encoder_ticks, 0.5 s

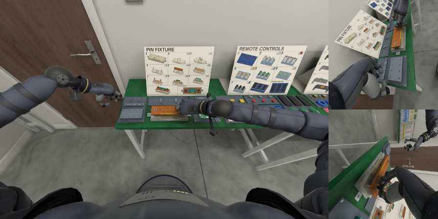R joints 70 58 -91 124 41 -30 -22, 503 -108 872, 70 4 -71, -5 100 0, 16, tips 12 31 124, 24 60 124, 6 64 125, -10 43 56, -22 41 51. L joints 62 70 -61 111 94 -60 -19, 492 262 925, 0 0 -100, -58 81 -1, 11, tips 18 -28 106, 17 -66 108, 7 -43 74, -10 -40 66, -21 -39 59. Torso joints 643. Base. Head 0 52. Camera 125 0 1347, 62 0 -79, 0 -100 0
2841,2708,1011,3460,2512,1702,1798,16,12,31,124,24,60,124,6,64,125,-10,43,56,-22,41,51,2754,2848,1355,3309,3117,1366,1829,11,18,-28,106,17,-66,108,7,-43,74,-10,-40,66,-21,-39,59,643,0,0,2048,2048,2640

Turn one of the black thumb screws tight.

2706,2607,1134,3516,2230,1366,2111,1,20,65,108,21,46,119,5,45,117,-10,44,55,-21,41,51,2754,2847,1355,3308,3116,1366,1830,12,17,-28,106,17,-66,108,7,-43,74,-10,-40,66,-21,-39,59,643,0,0,2048,2046,2640
